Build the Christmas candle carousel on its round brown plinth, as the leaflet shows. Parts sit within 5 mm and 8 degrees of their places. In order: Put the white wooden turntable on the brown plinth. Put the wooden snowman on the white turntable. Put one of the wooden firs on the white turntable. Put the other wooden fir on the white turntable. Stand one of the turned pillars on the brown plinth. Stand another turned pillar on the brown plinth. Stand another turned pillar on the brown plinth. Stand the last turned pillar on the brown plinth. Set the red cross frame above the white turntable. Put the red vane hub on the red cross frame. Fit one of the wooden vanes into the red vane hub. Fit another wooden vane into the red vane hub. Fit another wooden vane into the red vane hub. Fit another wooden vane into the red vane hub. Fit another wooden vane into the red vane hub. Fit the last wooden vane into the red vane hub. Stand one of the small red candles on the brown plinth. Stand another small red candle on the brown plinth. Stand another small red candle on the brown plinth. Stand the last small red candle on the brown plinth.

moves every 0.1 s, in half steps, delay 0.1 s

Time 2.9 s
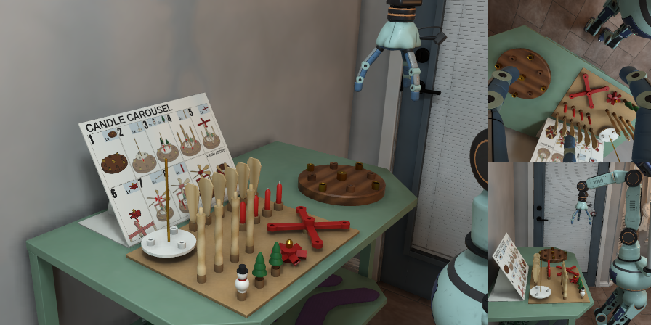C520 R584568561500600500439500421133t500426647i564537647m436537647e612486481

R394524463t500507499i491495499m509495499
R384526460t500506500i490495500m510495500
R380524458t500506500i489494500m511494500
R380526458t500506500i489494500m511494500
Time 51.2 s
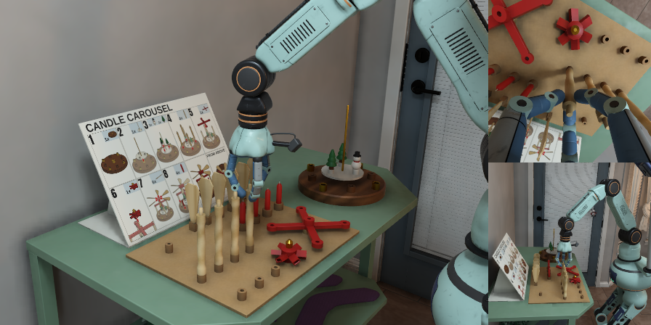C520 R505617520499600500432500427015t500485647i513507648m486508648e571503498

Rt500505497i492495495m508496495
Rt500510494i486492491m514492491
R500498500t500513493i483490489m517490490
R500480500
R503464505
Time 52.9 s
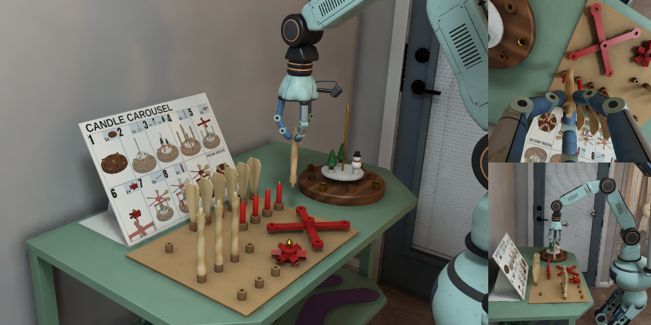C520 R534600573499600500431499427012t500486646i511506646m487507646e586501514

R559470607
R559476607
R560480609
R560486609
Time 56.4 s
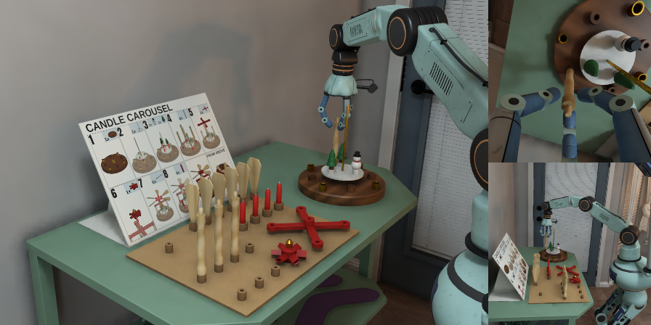C520 R569613639499600502431500427036t500473646i522513646m477513646e594536556

R500490500
R500472500
R488454493
R465444479
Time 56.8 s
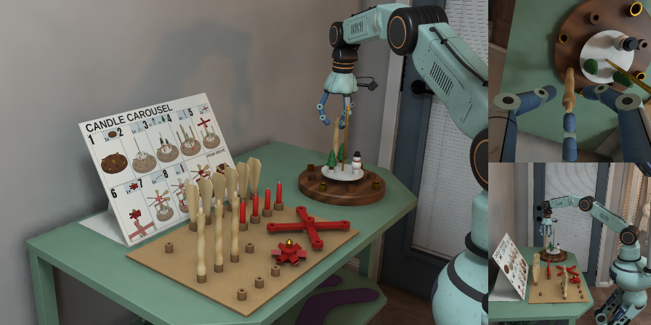C520 R569609639499600502431500427040t500472646i524514647m475514647e594534555

R436448460
R409470439
R398490423
R398496411
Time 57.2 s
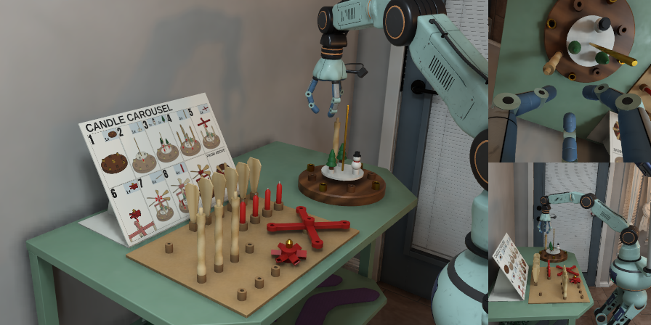C520 R557600631499600502431501427040t500472646i524514647m475514646e589529549

R407498403498500501500
R416500395
R426502388497500499500
R437502383
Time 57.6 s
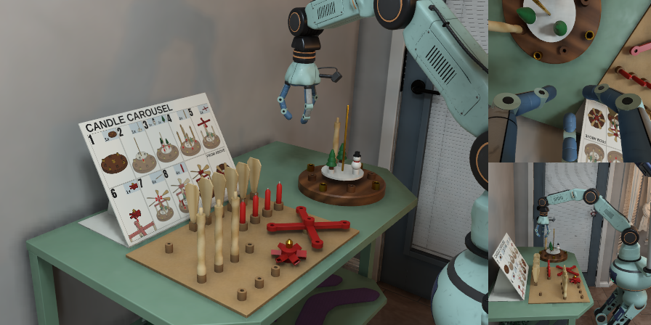C520 R536600610499600502431500427040t500472646i524514647m475514646e581519536

R446504378
R457504373
R462506370
R464506369
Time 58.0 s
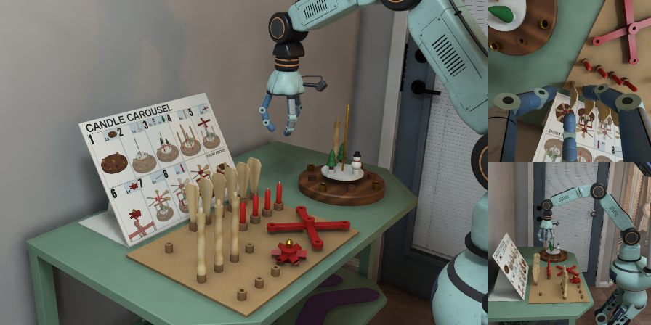C520 R525601584499600502431501427040t500472646i524514647m475514647e579508522

R463506372
R463504374
R457504373497500499500
R453502374
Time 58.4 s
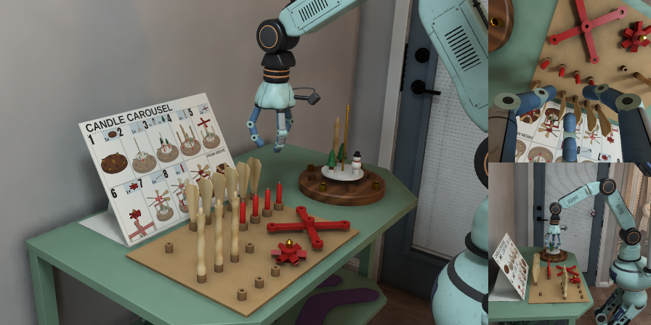C520 R517602556499600502431501427040t500472646i524514647m475514647e580501508

R450502378
R447500380
R445500383496498500500
R443500389
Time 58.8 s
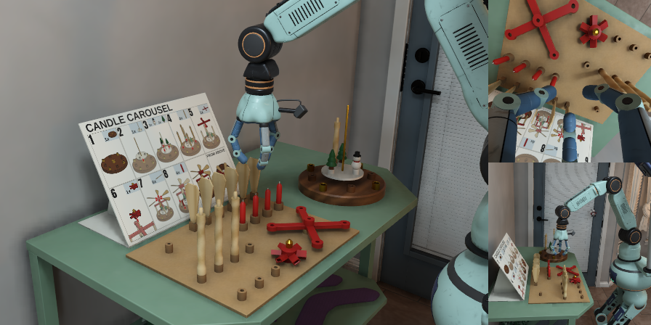C520 R507603529500600501431501427040t500472646i524514647m475514647e578499499

R453506416
R470520450
R487526480
hold
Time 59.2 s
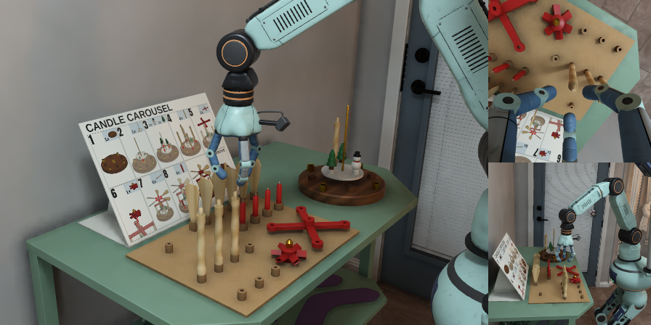C520 R497604510500600500432500427040t500472646i524514647m475514647e572501494

hold
R500500500
hold
R500508500t500504500i496498500m504498500
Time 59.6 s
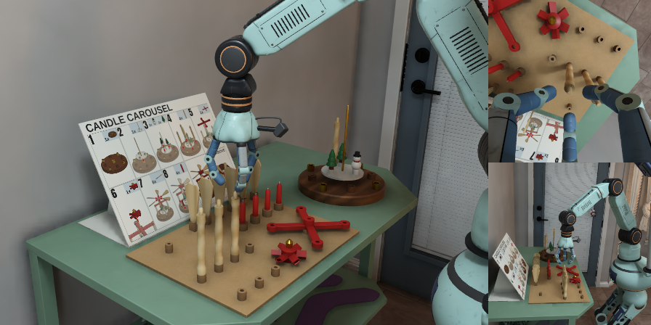C520 R497606509500600500432499427040t500472646i524514647m475514647e571502494

R500520500500502500500
R500534500t500504500i496498500m504498500
R500542500t500504500i496497500m504498500
R501540502502500499500t500504500i496497500m504498500
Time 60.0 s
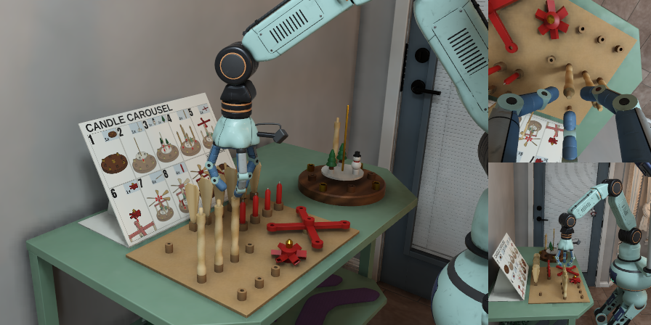C520 R497610509500600500431500427033t500476646i521512647m479512647e570503494

R501530502t500504500i496497500m504497500
R500518500t500504500i495498500m504497500
R500508500t500504501i495498500m504497500
Rt500504501i495498500m504498500
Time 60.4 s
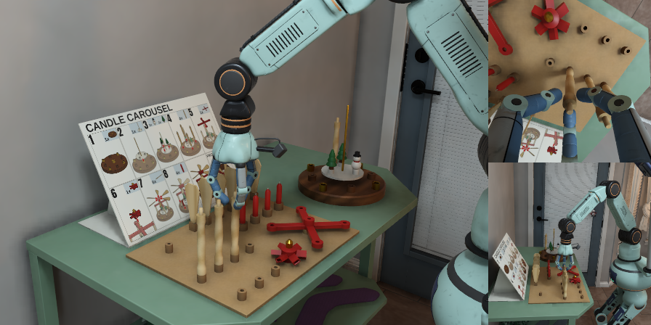C520 R497617509500600500431500427022t500481646i516509647m483510647e567505495

Rt500504500i495497500m505498500
Rt500506500i495497500m505498500
Rt500503498i497498498m503498498
Rt500507496i491494494m509494494
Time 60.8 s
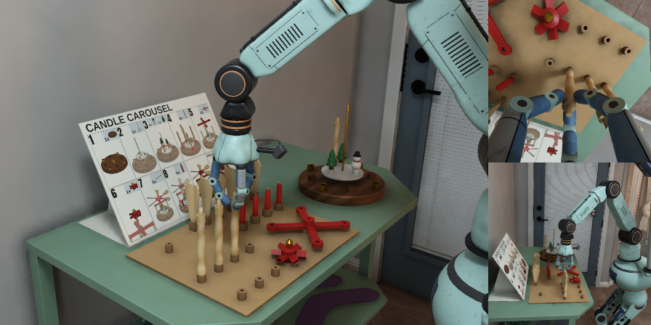C520 R497617509500600500431500427014t500485648i512507648m486508648e567505495

R500492500t500512493i485491489m515491490
R500474500t500513493i484490489m516491490
R509462513i485491491
R528462544
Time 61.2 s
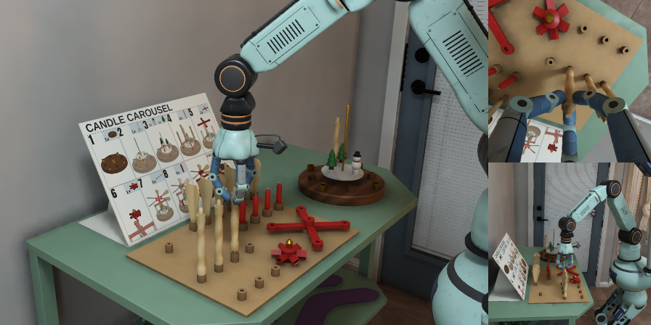C520 R498612511500600500431500427012t500486646i511507646m487507646e569503495

R545472574
R557482597i485491491
R562492605
R563496609
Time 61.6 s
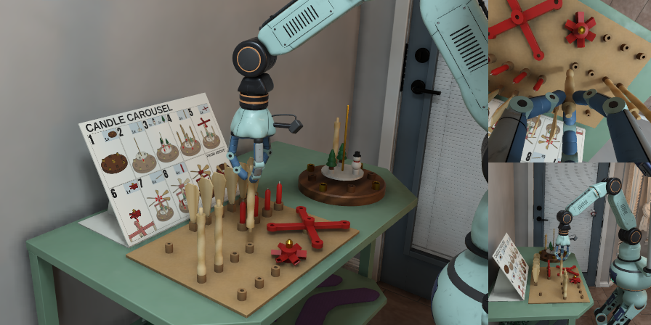C520 R507608527500600500431500427012t500486646i511507646m487507646e575501499

R561494611
R561494611
R560494609
R559492612
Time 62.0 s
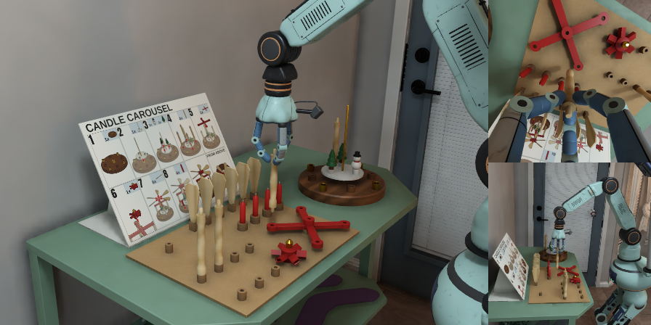C520 R521607551500600500431499427012t500486646i511507646m487507646e580500506

R557492611
R555492612
R553492613
R554492615
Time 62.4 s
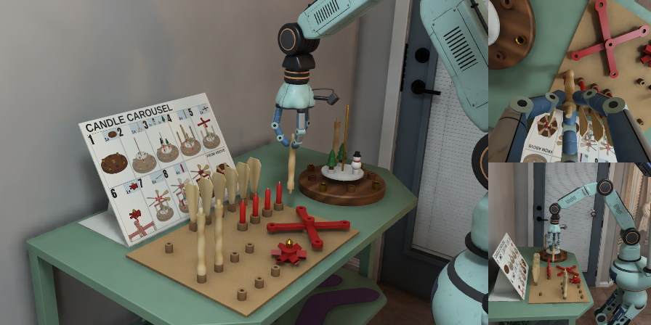C520 R533605575500600499431499427012t500486646i511507646m487507646e583503516

R554492615503500501500
R550490613
R549490611
R544496602
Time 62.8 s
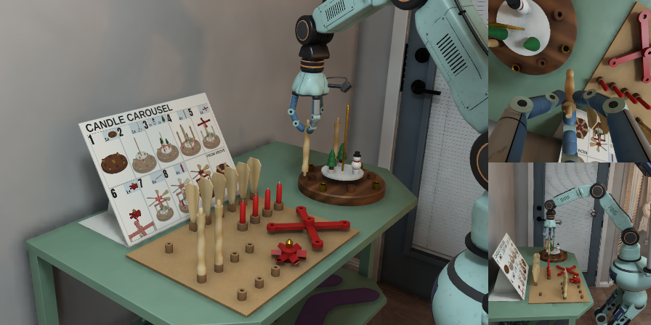C520 R545603603499600500431499427012t500486646i511507646m487507646e585512532

R534506580
R518522543
R504526514
R499514503
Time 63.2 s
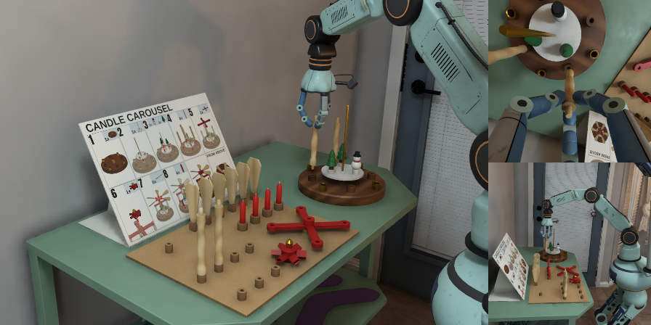C520 R550606614499600500431499427012t500486646i511507646m487507646e586518539

hold
hold
R502510499
R502518499503500501500
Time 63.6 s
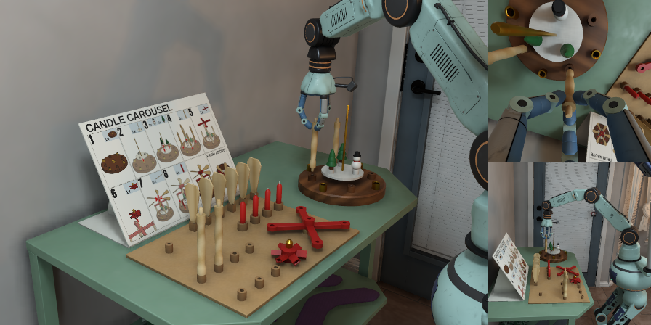C520 R550607615499600501431500427012t500486646i511507646m487507646e586519540

R502522499
R499520498
R500520500
R500518500
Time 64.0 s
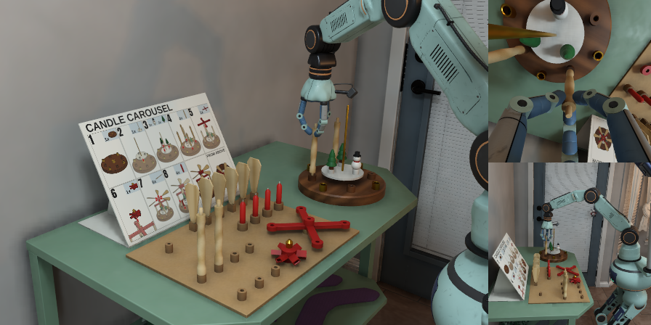C520 R550612614499600502431501427012t500486646i511507646m487507646e586519540

hold
R500502500
Rm515490491
hold
Rt500509496i488493493m511492493
R500500500t500503499i496498498m504497498
Rt500499500i501501500m499501500
R500500500t500497500i503502500m498502500
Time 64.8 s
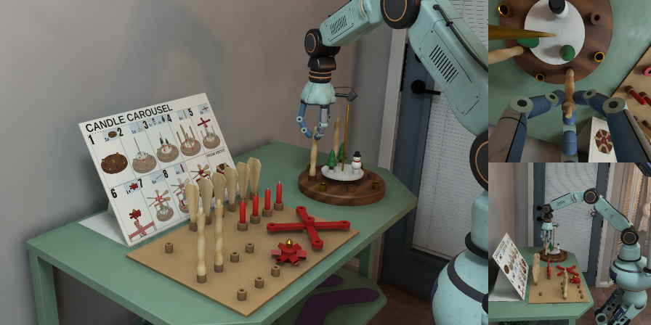C520 R550613614499600502431501427013t500485646i511507646m487507646e586520540

Rt500495500i504502500m496503500
Rt500487500i513507500m489507500
Rt500490500i511506500m491505500
hold
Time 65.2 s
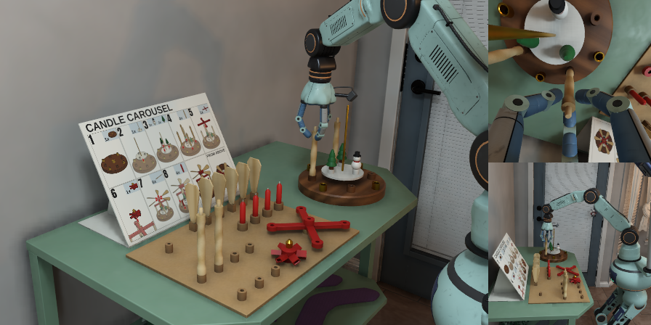C520 R550613614499600502431501427025t500479647i516510646m482510646e586520540

hold
R500480500
R497460495
R487448475
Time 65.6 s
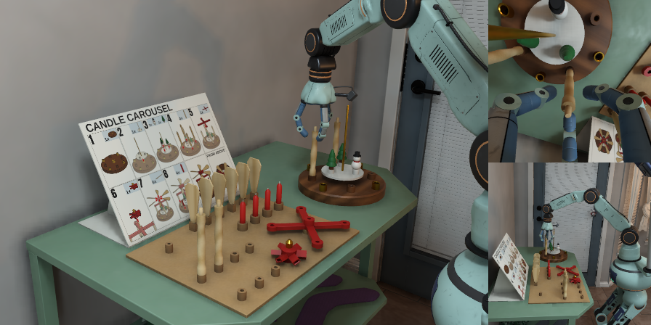C520 R550610614499600502431501427040t500472646i524514646m476514646e586518539

R473448451
R457462421
R444482398
R440494387
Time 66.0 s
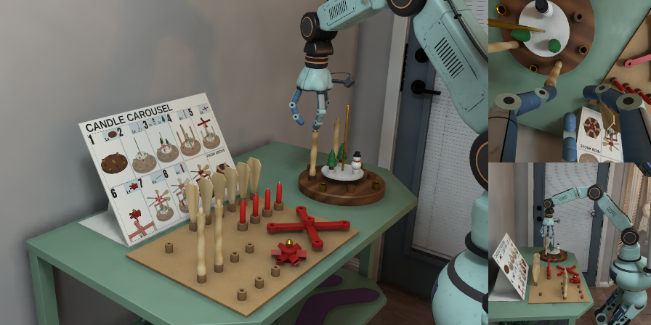C520 R543601601499600502431501427040t500472646i524514646m476514646e585509528

R441498388497498499500
R438498385
R438500388
R437502386
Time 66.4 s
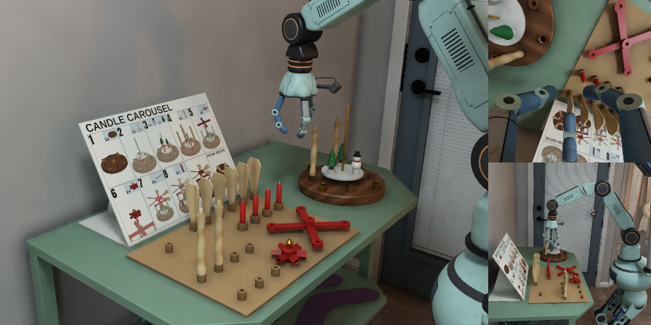C520 R532601580499600502432501427040t500472646i524514646m476514646e583504518

R439504389
R440506387
R440506387497500499500
R439506389
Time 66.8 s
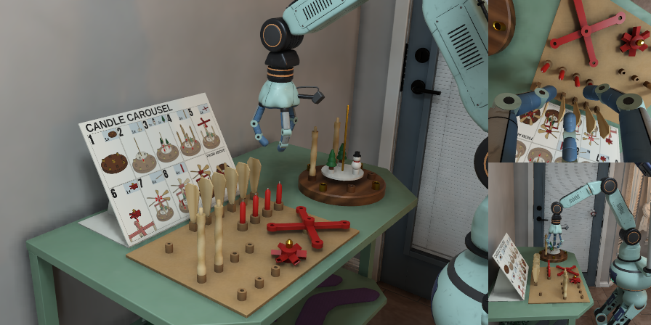C520 R517602552500600502432501427040t500472646i524514646m476514646e580500505

R439504389
R440502387
R441500388
R439500389
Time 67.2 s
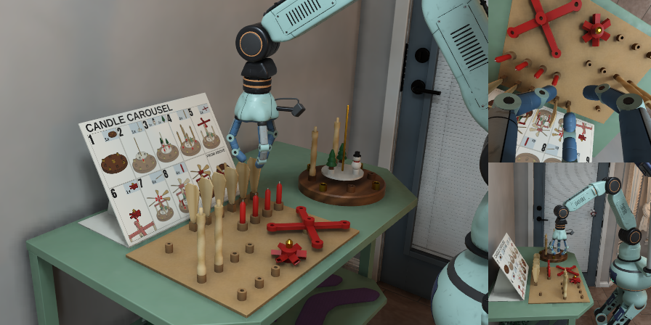C520 R506602531500600501432501427040t500472646i524514646m476514646e577500500

R439500389
R444500398
R453504411496500500500
R470518441
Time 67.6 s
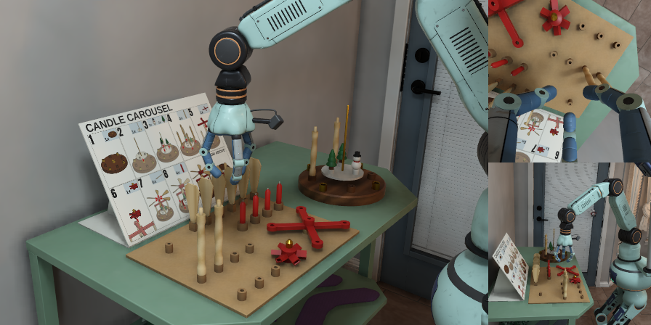C520 R493602507500600502432501427040t500472646i524514646m476514646e570502493

R487528475498500501500
R497522495
hold
hold
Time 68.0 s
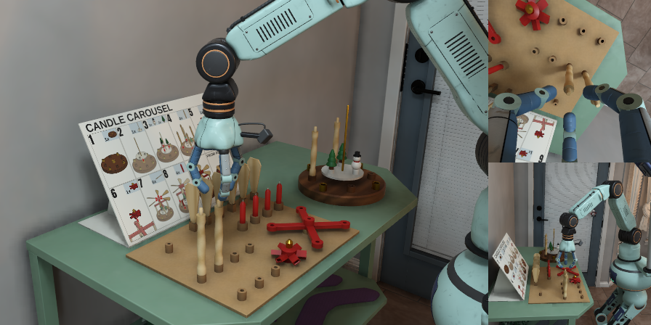C520 R489607499500600500432500427040t500472646i524514646m476514646e566505490

hold
R498514501t500505500i497498500m504498500
R497530502
R498540501t500505500i497498500
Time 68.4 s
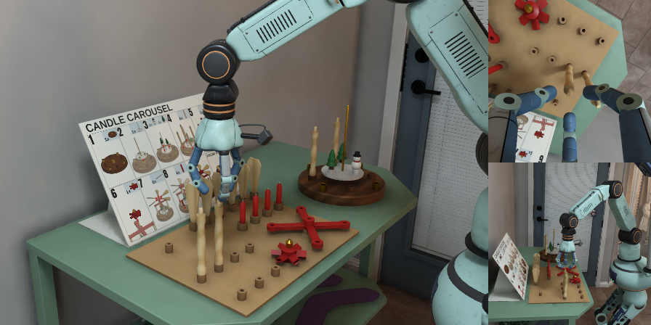C520 R489608499500600500432500427039t500473646i524514646m476514646e565505491

R499540503t500505500i497498500m504498500
R501532502t500505500i497498500
R500524500t500505500i497498500m504498500
R500512500t500505500i497498500m504498500
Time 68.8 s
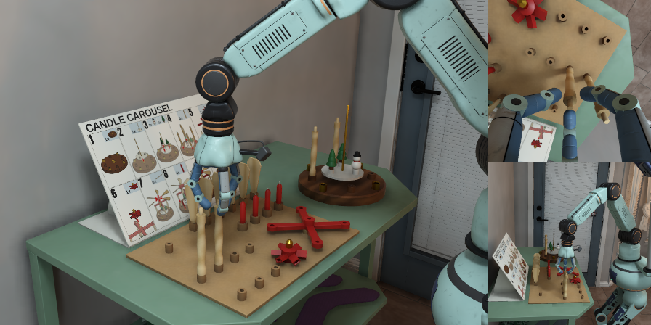C520 R489616499500600500432500427026t500481646i520511646m482511646e562508491

Rt500505500i497498500m504498500
Rt500505500i496498500m504498500
Rt500505500i496498500m504498500
Rt500505500i496498500m504497500
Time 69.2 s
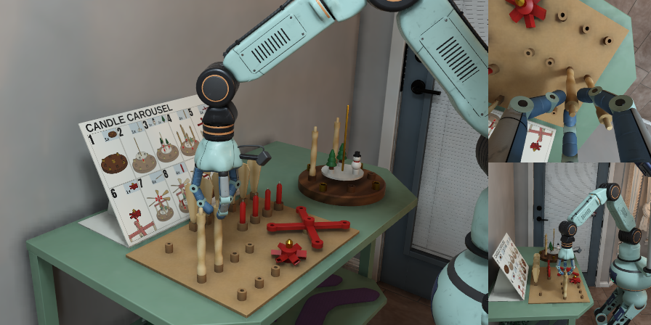C520 R489617499500600500432500427016t500487647i516509646m486509646e562508491

Rt500501500i499499500m501499500
R500496500t500505497i493496496m507496496
R500482500500502500500t500509494i487492492m513492492
R505464504t500512493i484491490m516491490
